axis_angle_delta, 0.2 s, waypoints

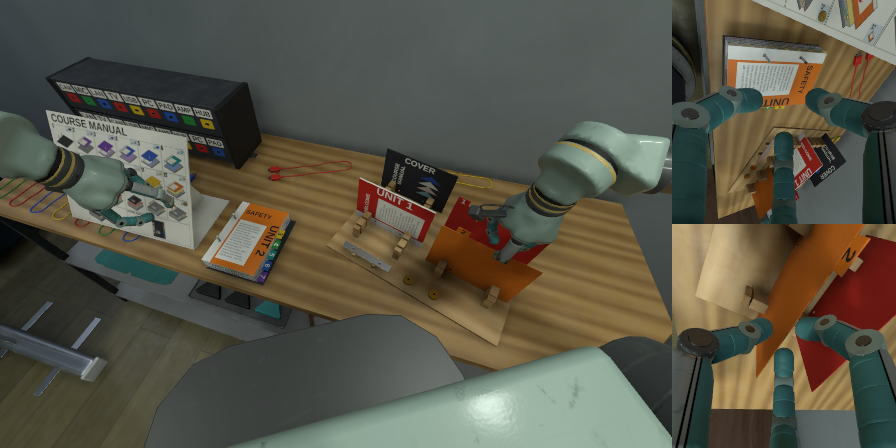R 315 -408 190, 8 -9 -99, 66 -74 12, 22, tips 0 -19 146, 17 10 147, -16 9 147. L 546 254 235, 30 -34 -89, 94 25 23, 40, tips 0 28 147, 24 -14 146, -24 -14 146. Base. Head -13 52. Camera 98 -17 652, 60 -14 -79, -23 -97 0

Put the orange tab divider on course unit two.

right position: 1.3 -1.5 -3.8; rotation: 0.74 0.67 0.00 17.5; gripper: 2.2; thumb: 0.0 0.1 0.1; index: 0.1 -0.1 0.0; middle: 0.0 0.0 0.0
left rotation: -0.02 -1.00 0.00 0.4; gripper: 4.1; thumb: 0.0 0.0 0.0; index: 0.0 0.0 0.1; middle: 0.0 0.0 0.1
base: 0.0 0.0 0.0
